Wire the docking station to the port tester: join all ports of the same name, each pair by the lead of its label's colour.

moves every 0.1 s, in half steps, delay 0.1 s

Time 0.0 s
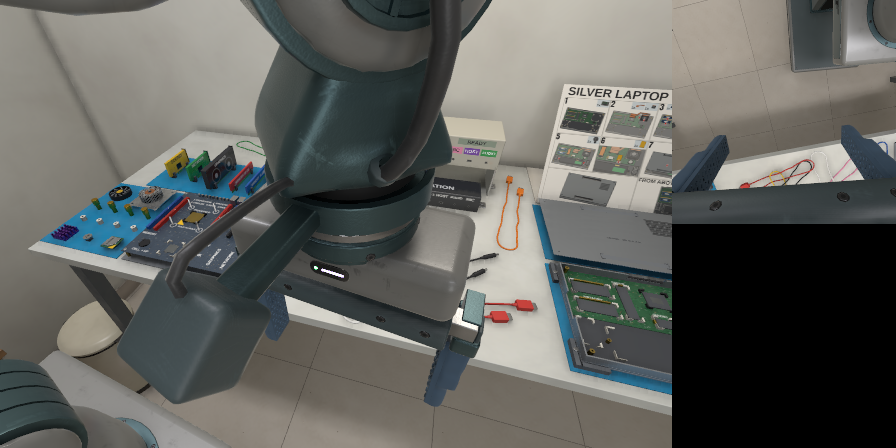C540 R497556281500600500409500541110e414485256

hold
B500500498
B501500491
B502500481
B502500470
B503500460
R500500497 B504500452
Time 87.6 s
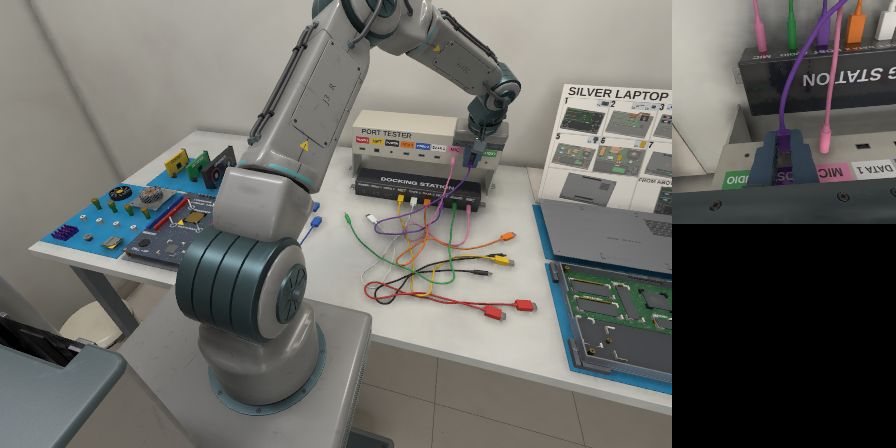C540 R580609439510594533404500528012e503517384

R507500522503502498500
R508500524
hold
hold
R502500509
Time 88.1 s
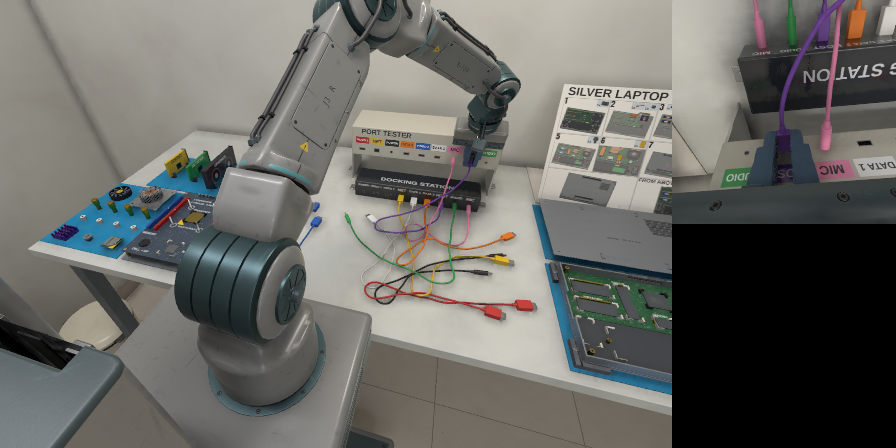C540 R581609440510594532404500529012e504518385

R499500498
R498500497
hold
hold
R498498501498498501510
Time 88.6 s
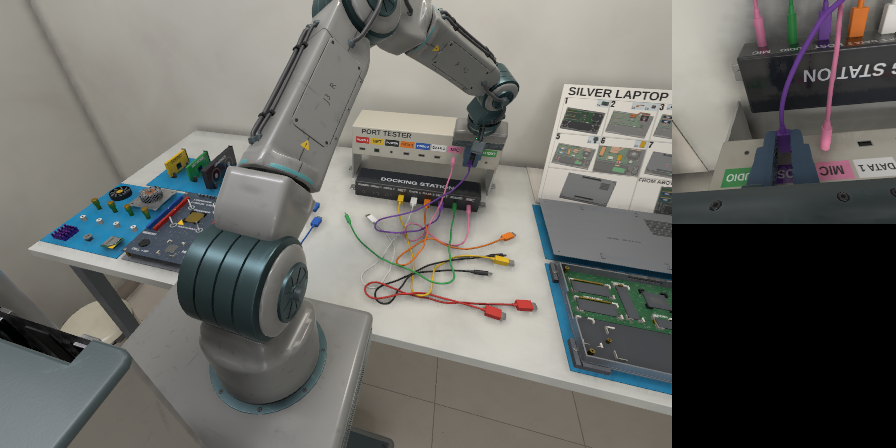C540 R581609440511593534404501529012e503516384

R498498501498498501507
R498498501500500500500
R500496500
R500484497
R496470488500498500511
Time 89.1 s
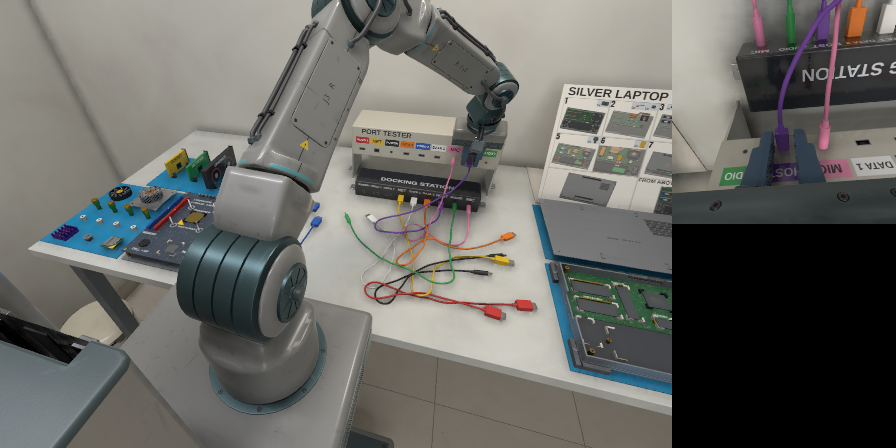C540 R580609440511593534404500529019e503517384

R482444463500496500500
R463428441498490501500e462432456
R432448446497482502500e451434459
R404490470496472501500e450450470
R389530489493466500500
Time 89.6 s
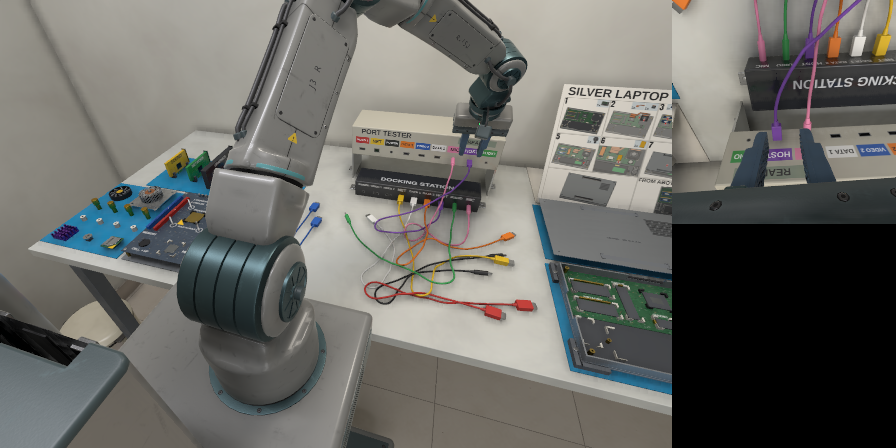C540 R573597431508594534403500523030e496505377

R387550490493462500500
R388558484493460500500
R386560478493458500500
R384558472493458500500
R385558467493462500500e472488493
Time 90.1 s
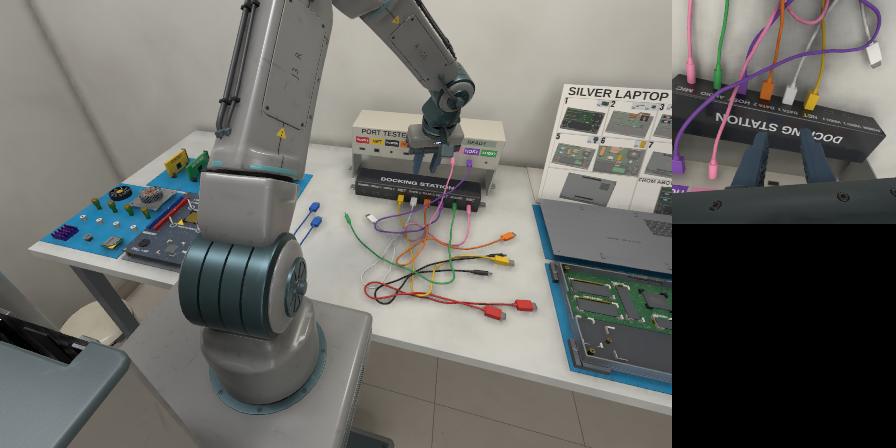C540 R545608427498595530401501490030e488498373

R391558465494468499500e472492496
R399558466494472499500
R424554472497482500500
R451546482497490500500
R477530490
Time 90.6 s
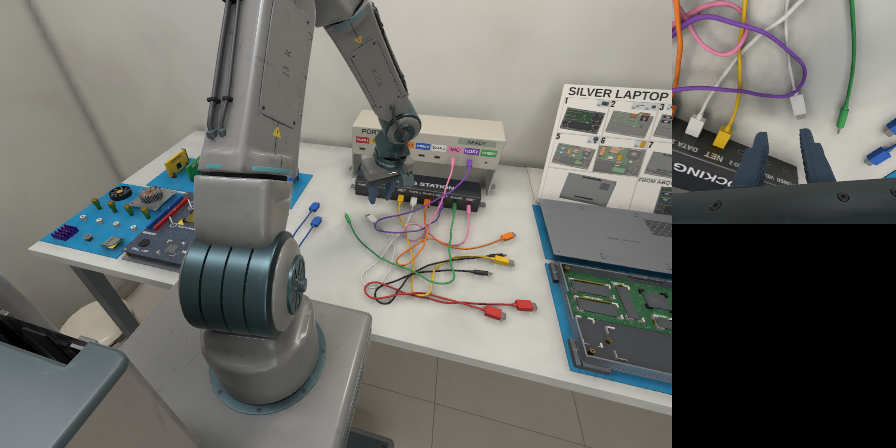C540 R519622419491597524407500464030e483496372

hold
hold
hold
hold
hold
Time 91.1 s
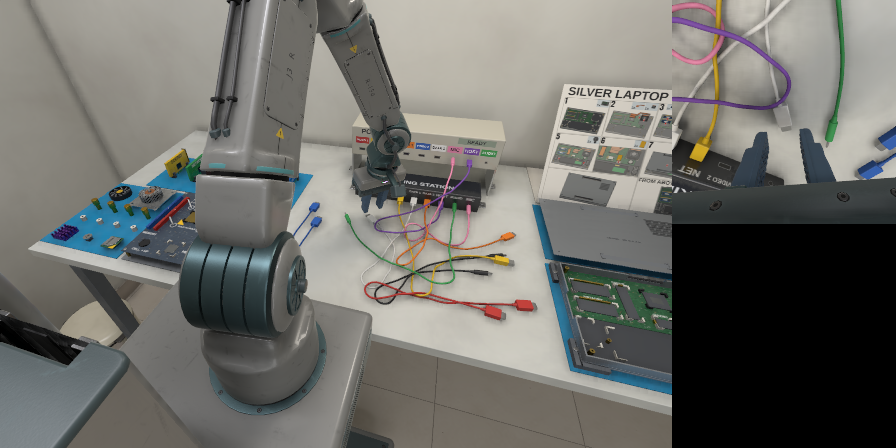C540 R516626418491597523407500462030e483497373

R502516496501484502500
R504532492501472502500
R504540492501478502500
R502536496
R498528497500498500500
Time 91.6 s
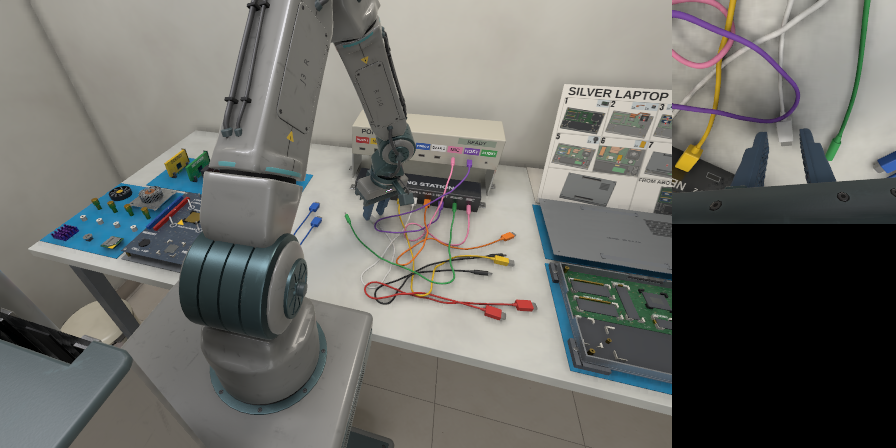C540 R517632417487597523413500451030e489500374

R500518500
hold
R500504500
hold
R500504500500500500470
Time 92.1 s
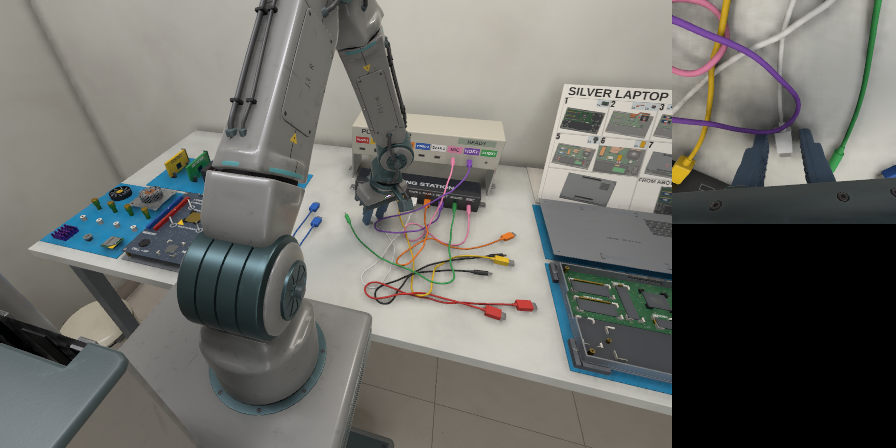C540 R517635417487597523413500450030e491502376

hold
hold
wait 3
R500468500500506500500e475482486
R502428503500514500500e453460468
R514390509500528500500e438446451
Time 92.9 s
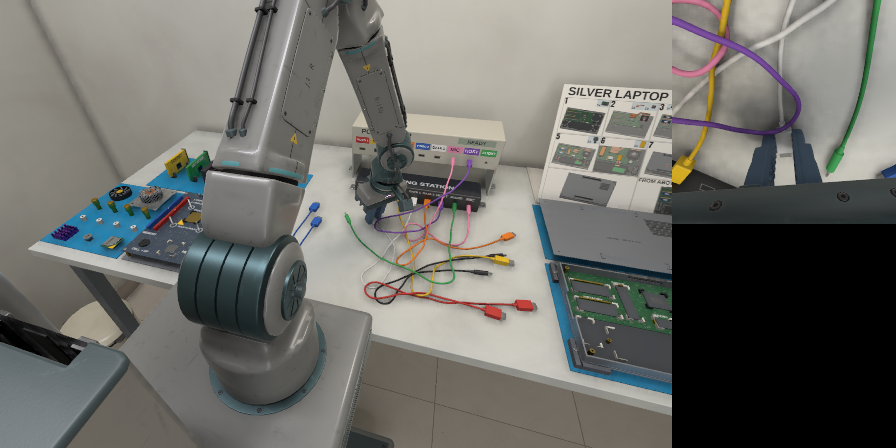C540 R517635417487597523413500450015e490501375

R533380517500542500500e444452452
R570402540500552500500e465480484
R602434558500558500500e491514522
R623460570500560500500e510542553
R627470572500558500500e519556561
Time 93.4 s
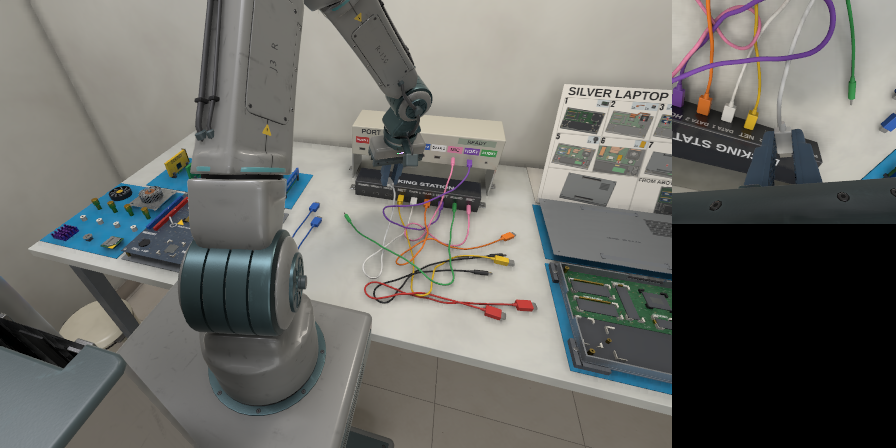C540 R529609424496597526401500485015e479494369

R623480570502552499500e531564564
R612496568502544499500e539570561
R581520554502530499500e536564551
R546536538502516499500e528552537
R516528518e514528519
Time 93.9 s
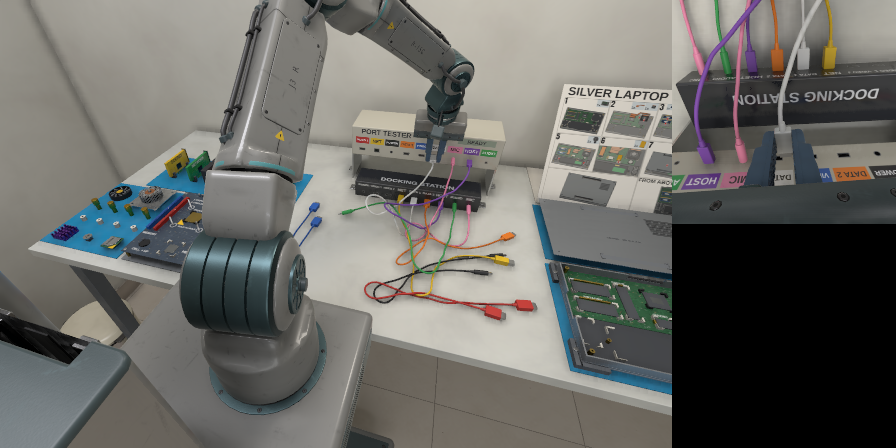C540 R558606440507597525404500526015e487510385

hold
R500500500
hold
hold
hold
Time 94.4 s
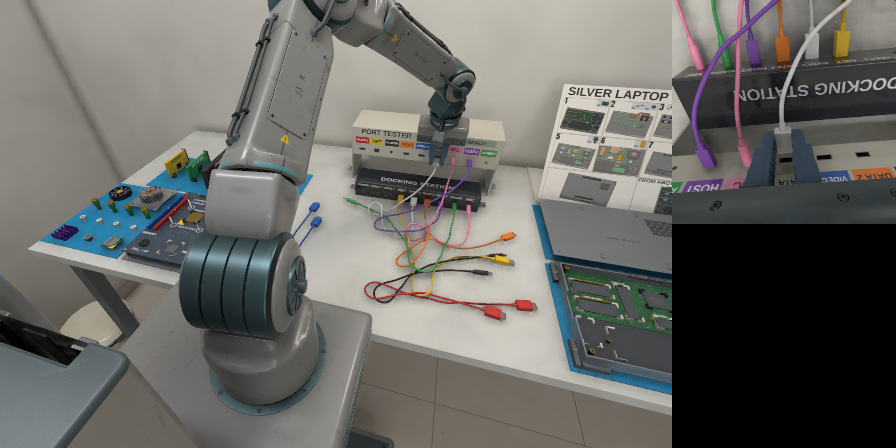C540 R560610443508596525404500529015e488513387

R501500502
R502502506
R503502510
R503500510
R503500510
